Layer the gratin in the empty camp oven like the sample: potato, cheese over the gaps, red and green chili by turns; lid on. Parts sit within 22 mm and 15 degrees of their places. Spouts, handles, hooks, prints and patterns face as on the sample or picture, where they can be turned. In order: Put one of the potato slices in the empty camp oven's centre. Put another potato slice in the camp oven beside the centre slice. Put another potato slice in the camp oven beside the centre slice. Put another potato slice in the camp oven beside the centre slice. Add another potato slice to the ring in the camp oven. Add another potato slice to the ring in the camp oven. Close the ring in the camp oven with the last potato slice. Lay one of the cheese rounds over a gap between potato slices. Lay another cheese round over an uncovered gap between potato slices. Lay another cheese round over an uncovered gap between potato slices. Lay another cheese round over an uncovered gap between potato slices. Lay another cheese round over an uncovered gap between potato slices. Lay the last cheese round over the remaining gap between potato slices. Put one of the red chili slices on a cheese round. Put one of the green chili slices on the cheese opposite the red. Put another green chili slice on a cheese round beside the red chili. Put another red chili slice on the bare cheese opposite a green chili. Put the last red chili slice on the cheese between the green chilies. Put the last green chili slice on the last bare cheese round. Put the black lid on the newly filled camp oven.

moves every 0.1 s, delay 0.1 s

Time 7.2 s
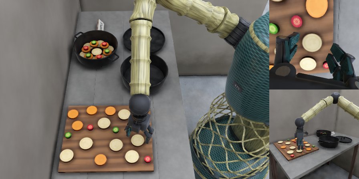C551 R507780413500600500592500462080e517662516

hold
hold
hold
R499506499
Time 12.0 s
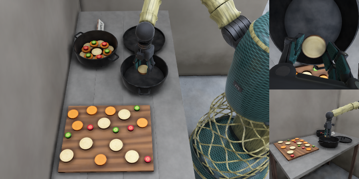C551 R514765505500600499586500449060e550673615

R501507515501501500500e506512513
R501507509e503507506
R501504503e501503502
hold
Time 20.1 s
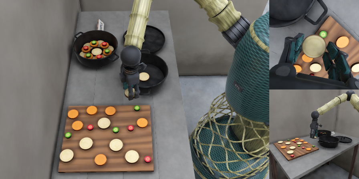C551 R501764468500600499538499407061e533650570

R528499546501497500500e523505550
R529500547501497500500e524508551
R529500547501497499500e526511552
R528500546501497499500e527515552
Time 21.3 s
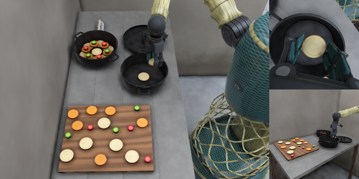C551 R529766517500600499547499412061e561687631

R505508507501499500500e501530512
R503506503e499515504
hold
hold
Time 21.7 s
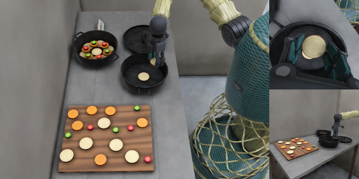C551 R530768519500600500548500412061e561696634

hold
R500508500e497512501
R500519500e494523503
R501530501e493528502
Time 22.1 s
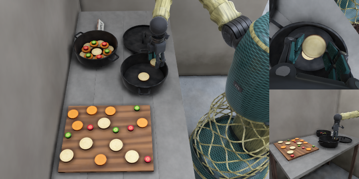C551 R530774519500600500548500412061e560701635

R501536500e493524501
R501531499e494519500
R501523500e497515501
R501515500e498510500
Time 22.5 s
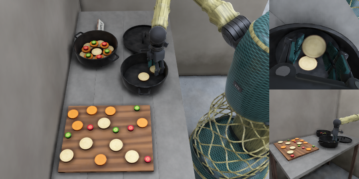C551 R530786519500600500548500412061e558709635

R500510500
R500505499
hold
hold
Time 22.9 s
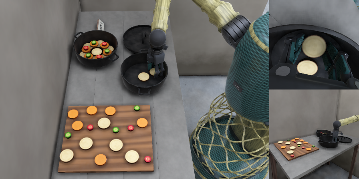C551 R530788519500600500548500412061e557710635

hold
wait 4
R501499499500500500508
hold
hold
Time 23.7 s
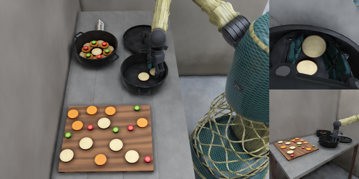C551 R530788519500600500548500412069e557710635

hold
R500494500
R500484500
R500470499
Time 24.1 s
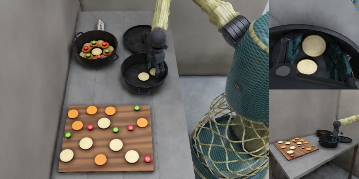C551 R530785519500600500548500412069e558710635

R499457498e503500502
R495455490500502500500e494486493
R489464476500504499500e480459478
R484475463501505499500e469441462
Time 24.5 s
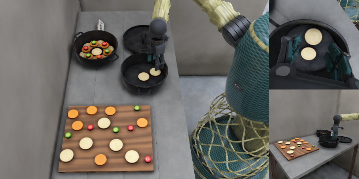C551 R528768515500600499546500411069e555702631

R482487455501505500500
R480495451500506501500
R479499451499507500500
R478501451499507500500e469467447
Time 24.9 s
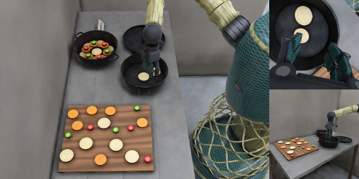C551 R520764495500600501537501407069e540678609

R477500450499507500500e470475447
R478500450499506500500e473479447
R478500450499506501500e476481447
R478501451499507501500e478486448
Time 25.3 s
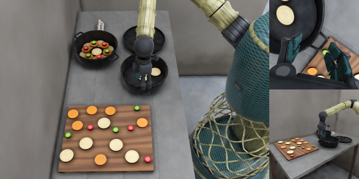C551 R509764470500600501527501404069e528668585

R477501451499507501500e480489448
R478502450499507501500e482493448
R478506451499507501500e483497449
R478510451499507500500e483501449
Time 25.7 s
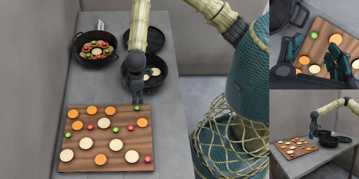C551 R501765451500600501518500402069e520664561

R478513452499507500500e484504449
R478515453500507501500e485508450
R479516455500506501500
R481516458499506501500
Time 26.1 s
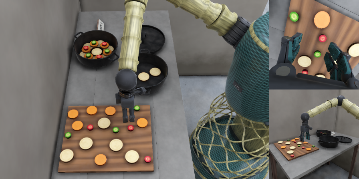C551 R493771431501600501509501400069e514667539

R482515461499506501500
R483513465499505501500e493513464
R485512470500504501500e494513471
R487510475500504501500e495512474
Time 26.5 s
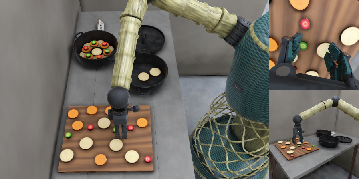C551 R486777415501600501501501400069e511672522

R490508478499503501500
R492507482499502501500
R494505487
R495503491
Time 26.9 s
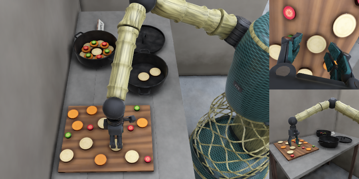C551 R482780407500600500498500400069e510675514

hold
R499500499500501500500
R500500500
hold
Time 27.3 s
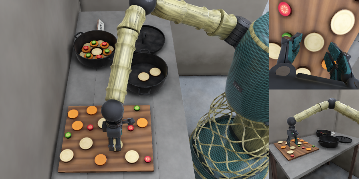C551 R482781405500600500497500400069e510676512

hold
R500506501500500500512
R500512501
R500515501
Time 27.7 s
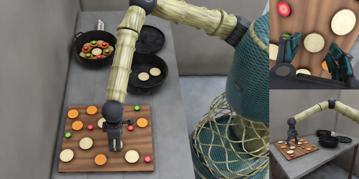C551 R482783406500600500497500400080e510677512

R500514500e496509499
R500511500
R500509500
R500505500
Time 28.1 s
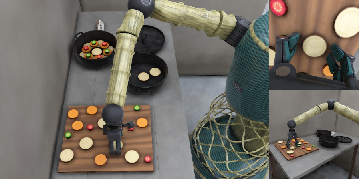C551 R482789406500600500497500400081e508680511

hold
hold
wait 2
R500500500500499500480
hold
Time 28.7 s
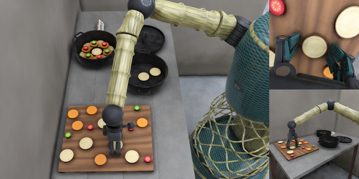C551 R482789406500600500497500400081e508680511

hold
hold
R501493500
R501483500
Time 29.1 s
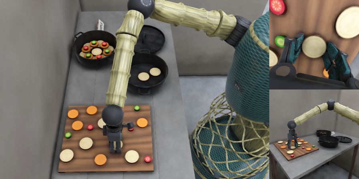C551 R482789406500600500498500400061e509679511

R501475503e504488508
R502473506e504488512
R502479506
R502491503
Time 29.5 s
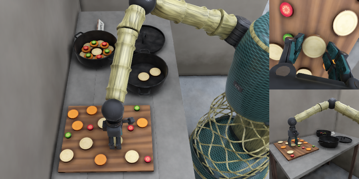C551 R482778408500600500498500400061e510674515

hold
R500500500
hold
hold
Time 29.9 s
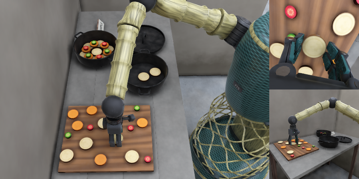C551 R482778408500600500498500400061e510674516

R502497510500502500500
R504494523500503500500
R507489538500505500500e505488538
R509487549500506500500e507486548
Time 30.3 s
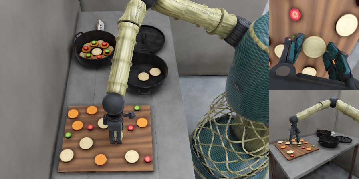C551 R484775418500600500493500400061e512670525

R509486553500507500500e510485552
R509486553500507500500e512486552
R509486554501508500500e514489552
R509486554501508499500e516491552
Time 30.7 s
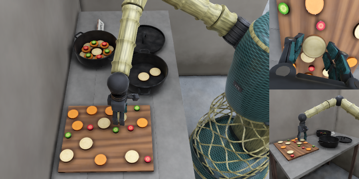C551 R487769441499600499482499402061e517664548

R509488555501507499500e518493553
R509489554501507499500e519496553
R510491555501508500500e520499553
R510494556501508500500e522503554
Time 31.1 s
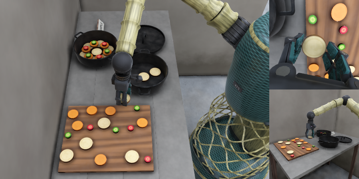C551 R490765461500600499473499404061e525663571

R510497556501507499500e523507553
R509499555501507499500e524511553
R509500554501508500500e525515553
R509500554501507500500
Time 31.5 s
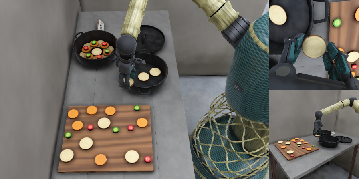C551 R495764488499600499461499408061e535668595

R508500550501507499500
R508500545501506499500e525523543
R507500539501505500500e523525538
R506502535501505500500e521524533
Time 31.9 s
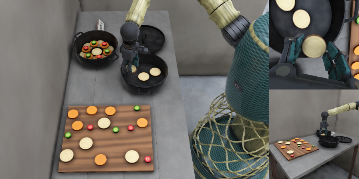C551 R498764508500600499453499412061e546678615

R505503528501504500500e516521524
R504505523502503500500e512519519
R502507516501502500500
R501508509
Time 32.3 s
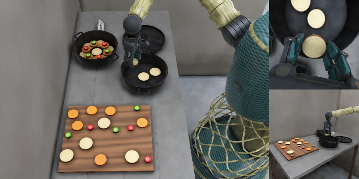C551 R499766518499600500449499414061e552687625

R501505504501501499500
hold
hold
R501508499
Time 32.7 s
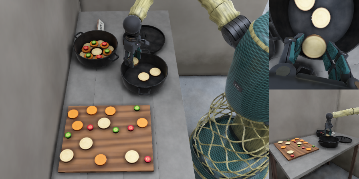C551 R499768520500600500448500415061e552688625

R500519499
R500530499
R501535499e493509499
R501531500500500501500
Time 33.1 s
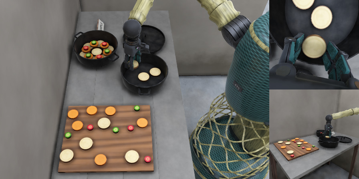C551 R499778519500600500448501415061e550690624

R501523500
R501515500
R501510499
R501505499
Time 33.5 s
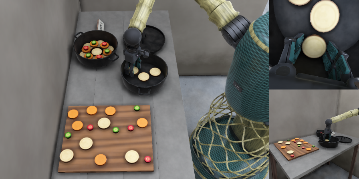C551 R499788520500600500448500415061e548691622

hold
hold
hold
R500499500500500500507
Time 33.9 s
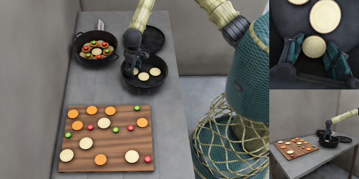C551 R499788519500600500448500415061e548691622

hold
hold
hold
R500494499
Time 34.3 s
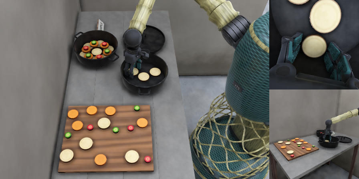C551 R499788520500600500448500415068e548691623

R500484499
R500470499e508497506
R500458498500499500500e510493506
R496455489500497500500e502482494
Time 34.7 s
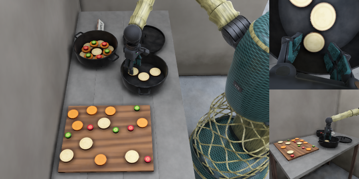C551 R499776519500600500448499414068e551689624

R488462475500493500500e488468475
R481475461501490500500e477462462
R479488454501488500500
R478497452500487500500
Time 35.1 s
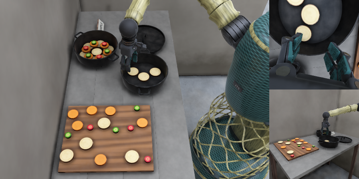C551 R492764502500600501463501407068e542675609

R477500452499487500500e469481450
R476501451499487500500e470488452
R477501451499487500500e472492452
R477503451499487500500e474495452
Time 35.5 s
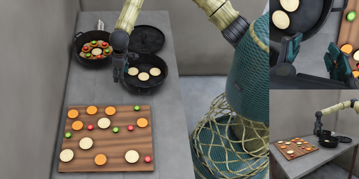C551 R483765484500600501479501402068e529668587

R477505452499487501500e475499452
R477508452499487501500e476503453
R477509452499487501500e477507453
R477511453500487501500e479509453
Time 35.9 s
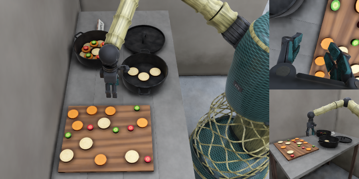C551 R473767462500600500499500400068e519668565

R477512453500487501500e480512453
R477512453499487501500e482514454
R477512453499487500500e483516454
R478512454499487500500e485517454
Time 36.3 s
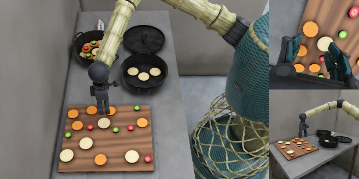C551 R464772442501600500519500402068e511674544

R478512455499487501500e487518455
R479511458500488501500e490519457
R480510461500489501500e492519460
R482510465499490501500e494518464
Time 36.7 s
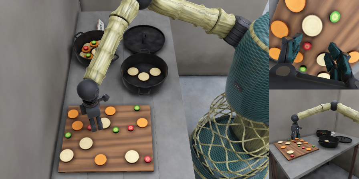C551 R454777421501600500538500408068e506682525

R484508470499492501500e496515469
R487507475500494501500e497515474
R489505479500495501500
R491505484500497501500
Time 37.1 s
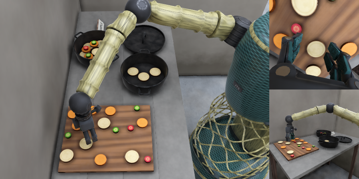C551 R449780410501600500546500411068e505689512

R493503488499498501500
R496502492
R498501497
hold
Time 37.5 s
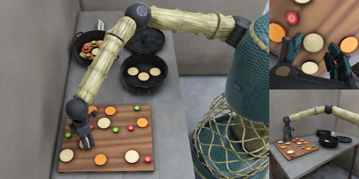C551 R448781407500600499548499412068e505691508

hold
hold
R499506500501500500512
R499512501
R499515500
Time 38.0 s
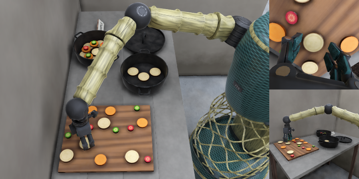C551 R447783407500600500548500412080e505692507

R499513500
R500510500
R501508500
R501504500
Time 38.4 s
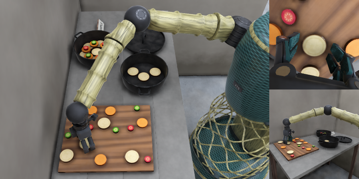C551 R447788407500600500547500412080e504694506

R500501500
hold
hold
R500500500500500501481
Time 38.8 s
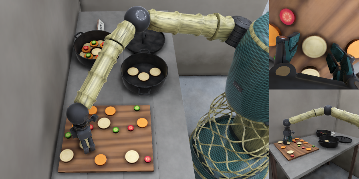C551 R447789407500600500547500412079e504694506

hold
R501499500500500500500
Re499503502
R500498500
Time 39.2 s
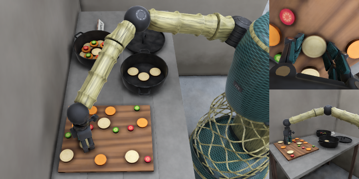C551 R447789407500600500548500412061e504694507

R500489500
R501478501
R504473504
R505475506e502488512
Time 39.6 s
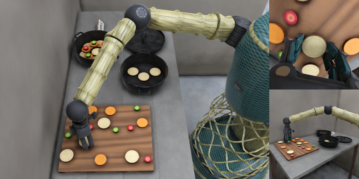C551 R448781408500600500547500412061e505690509

R503485505e501494509
Re500499503
hold
hold
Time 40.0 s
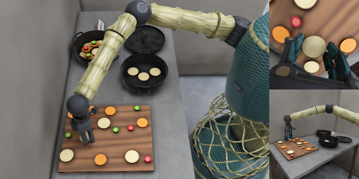C551 R448778409500600500547500412061e505689511

hold
hold
R507497507500498500500
R515495517500495500500
R523491528500490500500
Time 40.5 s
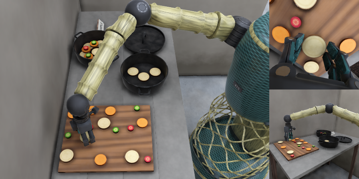C551 R451777413499600500551500414061e506686515

R529490536500487500500e504484546
R532489540500485499500e505486551
R534489541500485499500e507487552
R534489541500485499500e509488550
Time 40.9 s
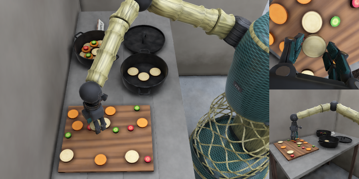C551 R464772429499600500567500426061e508679536

R534489541500484499500e511490550
R533488541501484499500e512493548
R533489541501485499500e513495547
R534490540500485499500e515497548
